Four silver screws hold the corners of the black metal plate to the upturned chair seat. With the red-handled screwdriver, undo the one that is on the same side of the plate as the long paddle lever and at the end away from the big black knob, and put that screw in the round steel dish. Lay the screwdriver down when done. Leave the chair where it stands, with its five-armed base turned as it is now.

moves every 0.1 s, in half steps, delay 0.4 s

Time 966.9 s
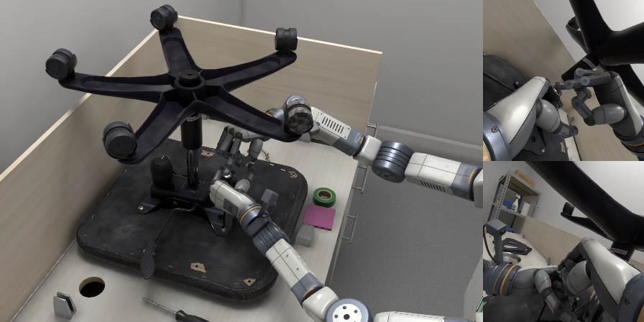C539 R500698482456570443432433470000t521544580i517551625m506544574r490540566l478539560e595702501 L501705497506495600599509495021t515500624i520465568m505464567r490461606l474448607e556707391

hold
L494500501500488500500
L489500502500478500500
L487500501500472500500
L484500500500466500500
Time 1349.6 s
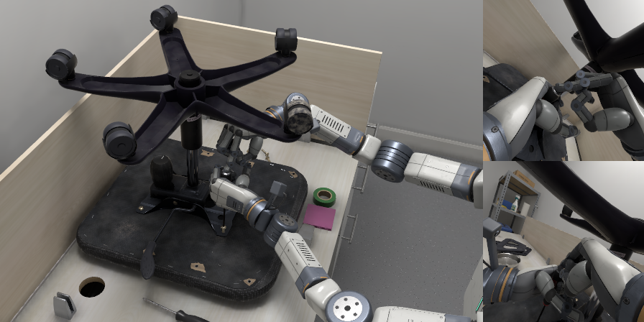C539 R500696482456570443432433470000t521544580i517549625m506544574r490540566l478539560e595701501 L499703497495494600599509506020t515501624i520466574m506465574r490461606l474448607e556706392

Ri499505501 Lt500501500i499500500
L500502502t500501500
Lt500499500i498499500
Ri499505501 Li498499499
Li499499496m500500494
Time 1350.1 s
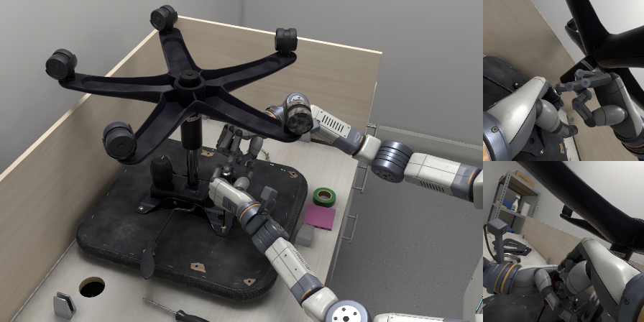C539 R500696482456570443432433470000t521544580i517550625m506544574r490540566l478539560e595702501 L500704496506495600599509495019t515500624i520466574m506465574r490461606l474448607e556708391

Ri499506501 Lt500501500i500499496
Lt500501500m500499495
Lm500498496
hold
Lt500499500m499498496
Ri499504500 Lm499498496
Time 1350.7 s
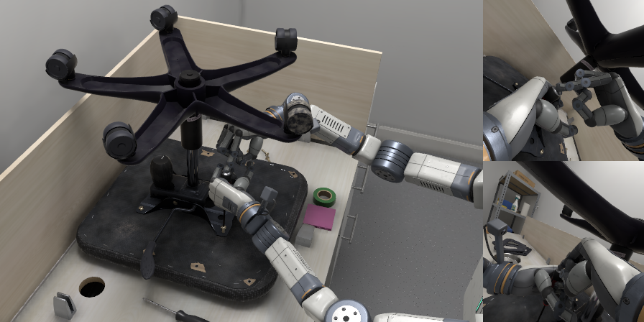C539 R500696482456570443432433470000t521544580i517551625m506544574r490540566l478539560e595702501 L500704497506495600599509495020t515500624i519465571m506465569r490461606l474448607e556708391

Lt500501500m499499496
Lt500501500m500499496
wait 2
Ri499503500 L496498501501488502500
L491498502500476502500
L487500501500470500500
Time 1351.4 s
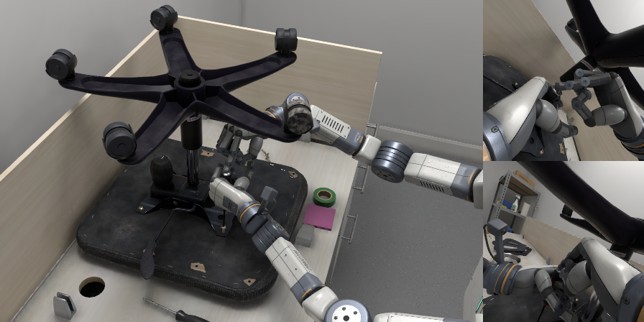C539 R500696482456570443432433470000t521544580i517551625m506544574r490540566l478539560e595702501 L500704497506495600599509495021t515501625i519464570m505464567r490461606l474448607e556708391

L482500500500458500500t500501500m501496500
L474500498500438500500t500499500i500500499
L472502495498432500500m501495502
L477502492499440498500i500499498m500496501
L482502491500450498500t500502500i500499498m500496499
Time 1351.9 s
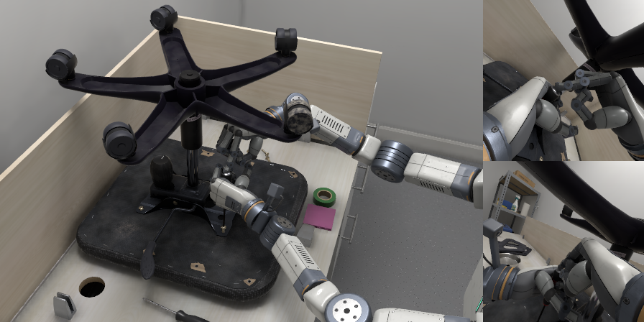C539 R500696482456570443432433470000t521544580i517550625m506544574r490540566l478539560e595702501 L498704497492494599599509509021t515501625i519465570m505465566r490461606l474448607e556705393

L489500495500470500500t500501500i500499498m499498497
L497500497t500499500m499499495
Ri500502500 Lt500499500m498499494
Lm498499494
L498500500500498500500t500502499i500502503m499503502
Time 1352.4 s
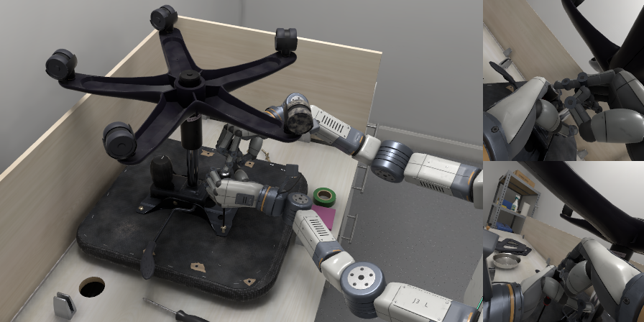C539 R500696482456570443432433470000t521544580i517551626m506544574r490540566l478539560e595702500 L490704495440495580580509560024t515501625i519463569m506460567r490461606l474448607e568703414

Ri499502500 Lt500501500m501501506
Lt500499500i500501504m502500507
Lt500499500i500501504m503499508
Ri499502500 Li500502503m502499508
Lt500502500m500500506
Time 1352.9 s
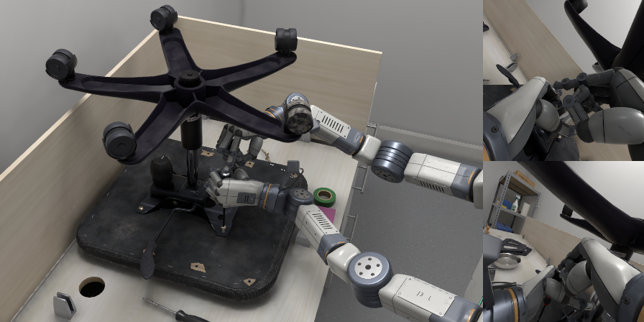C539 R500696482456570443432433470000t521544580i517551625m506544574r490540566l478539560e595702500 L489704494438495579578509562022t515500625i519464568m504463564r490461606l474448607e569703415

Lt500501500i500501500m499502502
Lt500499500i501500500m499502499
Li501499500m499502498
Lt500499500
Lm500500499
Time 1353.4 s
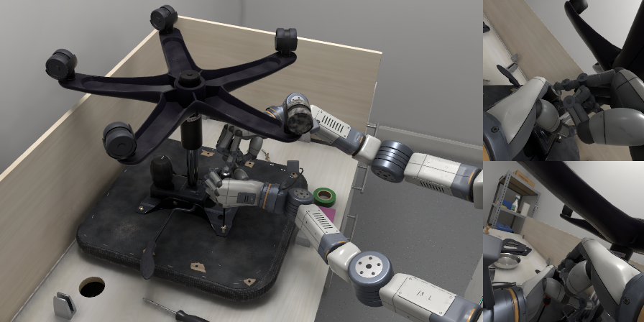C539 R500696482456570443432433470000t521544580i517550625m506544574r490540566l478539560e595702501 L489704494438495578578509562021t515501624i519467574m506464577r490461606l474448607e569703415

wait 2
L507500506500520500500e469504459
L515500508500540500500e447510423
Ri499503500 L521500505500558500500e441506405
L527500507501570502500
L524500504500562500500
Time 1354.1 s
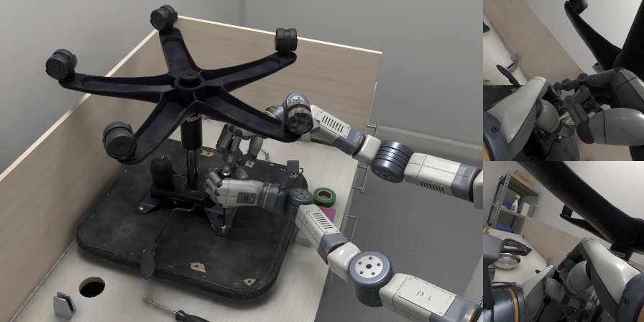C539 R500696482456570443432433470000t521544580i517550625m506544574r490540566l478539560e595702501 L489704495440495579579509561019t515499624i520466574m506465574r490461606l474448607e569703415

L518502500498544500500
L514500501500532500500
L512500501500528500500e499512487
L508502500500522500500e502510492
Ri499504501
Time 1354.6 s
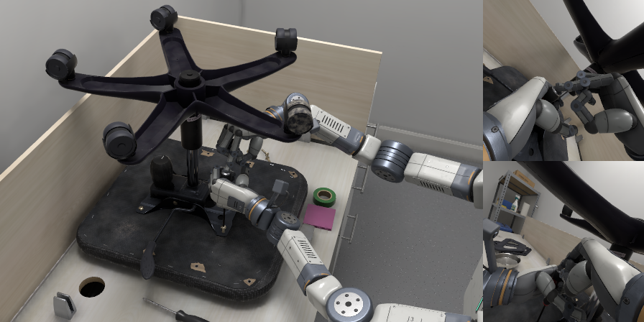C539 R500696482456570443432433470000t521544580i517550625m506544574r490540566l478539560e595701501 L498703497490495599599509510019t515499624i520466574m506465574r490461606l474448607e556705393

Ri499505501 Li500501500
L500500500500500500500
Ri499505501
Ri499506501
L500500502i499499496m500500494
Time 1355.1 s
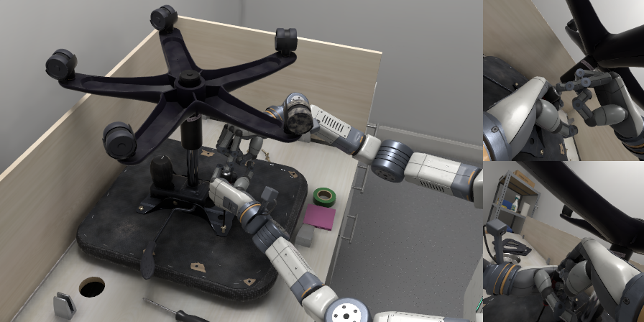C539 R500696482456570443432433470000t521544580i517550625m506544574r490540566l478539560e595701501 L500704497505495600599509495019t515499624i520466574m506465574r490461606l474448607e556707391

hold
Lm500499495
Lm500498496
Lm499498496
Lm499498496
Lm499498496
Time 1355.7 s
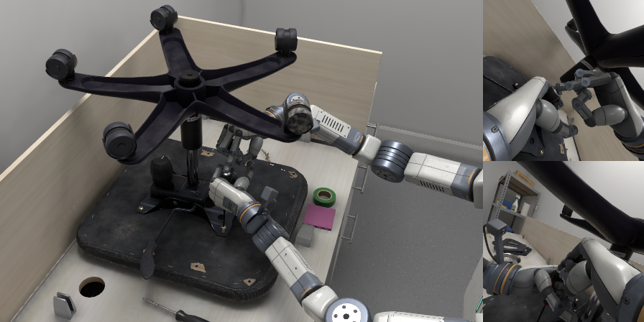C539 R500696482456570443432433470000t521544580i517550625m506544574r490540566l478539560e595701501 L500704497505495600599509495019t515500624i519465571m506465570r490461606l474448607e556707391

Ri499504501
Lm500498496
Ri499503500
Ri500502500
Ri500501500
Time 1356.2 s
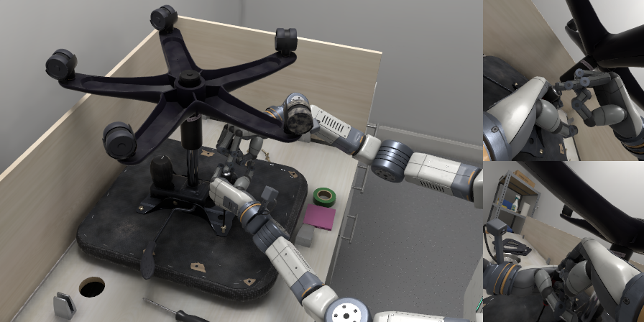C539 R500696482456570443432433470000t521544580i517551625m506544574r490540566l478539560e595701501 L500704497505495600599509495020t515500624i519465571m505464568r490461606l474448607e556707391

hold
L498498500500494502500
Ri499503500 L492498500502482500500e501496504
L488500499500474500500e504500509
L485500501500468500500m501497499e505494520
L480500499500450500500m501496500
